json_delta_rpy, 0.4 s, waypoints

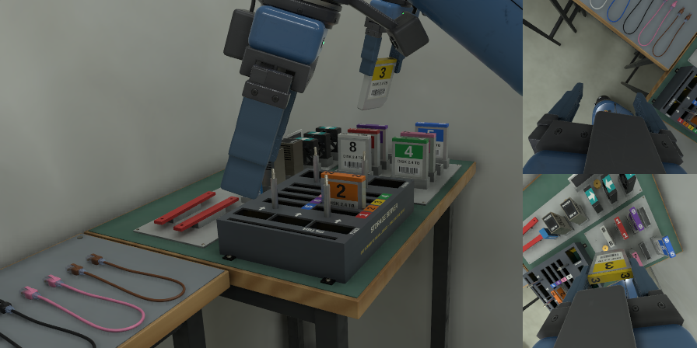R 556 -272 243, 26 -4 -96, -33 -94 -5, 70. L 424 369 237, 31 14 -94, 41 -91 0, 94. Base. Camera 181 714 352, 54 -79 -29, -83 -55 -7

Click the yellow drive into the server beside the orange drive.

{"right": {"position": {"x": -23.0, "y": 77.3, "z": -1.1}, "rotation": {"roll": -7.1, "pitch": 1.0, "yaw": 34.8}, "grip": 0.64}, "left": {"position": {"x": -0.3, "y": 0.2, "z": 0.0}}, "base": {"forward": 0.1, "left": 0.0, "turn_left": 0.0}}
